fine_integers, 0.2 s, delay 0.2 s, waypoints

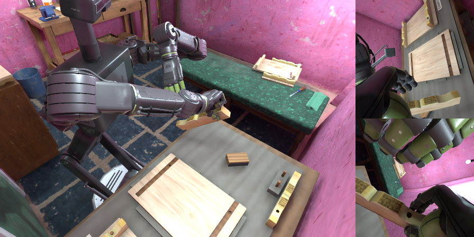R 506 23 276, 54 25 -80, -5 96 26, 19, tips 15 27 125, 24 61 125, 6 61 125, -10 44 56, -22 42 51. L 345 40 310, 38 18 -91, -16 98 13, 63, tips 15 -8 124, 21 -86 126, 4 -86 125, -12 -86 122, -27 -88 109. Base. Camera 545 -572 797, -23 69 -69, 95 32 1
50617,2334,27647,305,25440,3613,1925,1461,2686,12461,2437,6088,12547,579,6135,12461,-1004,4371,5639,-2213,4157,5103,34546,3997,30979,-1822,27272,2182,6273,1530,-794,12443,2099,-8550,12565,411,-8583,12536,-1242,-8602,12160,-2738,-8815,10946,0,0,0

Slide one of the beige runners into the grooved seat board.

50588,2249,27699,404,25400,3661,507,1610,5779,11266,2205,4792,12052,539,5199,12096,-1003,4271,5649,-2135,4068,5170,37750,2002,27450,-464,26809,3408,6279,1523,-784,12441,2098,-8569,12565,405,-8603,12531,-1247,-8540,12160,-2788,-8740,10888,-42,-13,-1
